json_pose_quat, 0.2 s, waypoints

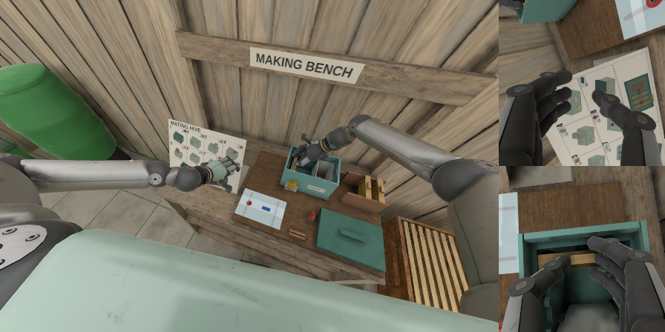R 660 -112 164, 9 53 -85, 98 -19 -1, 29, tips 0 -23 145, 23 16 146, 0 24 147, -23 17 146. L 496 173 225, 67 -31 -67, -49 49 -72, 25, tips 0 22 145, 23 -21 147, 0 -21 147, -23 -21 147. Base. Head 12 54. Camera 127 16 804, 57 12 -81, 20 -98 0
{"right": {"position": [0.660, -0.112, 0.164], "rotation": [0.180, -0.741, -0.612, -0.211], "gripper": 0.029, "thumb": [0.000, -0.023, 0.145], "index": [0.023, 0.016, 0.146], "middle": [0.000, 0.024, 0.147], "ring": [-0.023, 0.017, 0.146]}, "left": {"position": [0.496, 0.173, 0.225], "rotation": [0.255, -0.396, 0.825, -0.313], "gripper": 0.025, "thumb": [0.000, 0.022, 0.145], "index": [0.023, -0.021, 0.147], "middle": [0.000, -0.021, 0.147], "ring": [-0.023, -0.021, 0.147]}, "base": [0.000, 0.000, 0.000], "head": [0.202, 0.946]}

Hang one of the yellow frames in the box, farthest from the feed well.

{"right": {"position": [0.660, -0.112, 0.152], "rotation": [0.173, -0.740, -0.613, -0.216], "gripper": 0.014, "thumb": [0.000, -0.022, 0.145], "middle": [0.000, 0.019, 0.146], "ring": [-0.023, 0.016, 0.146]}, "left": {"position": [0.496, 0.173, 0.226], "rotation": [0.256, -0.396, 0.825, -0.313], "gripper": 0.026}, "base": [0.000, -0.001, 0.000]}
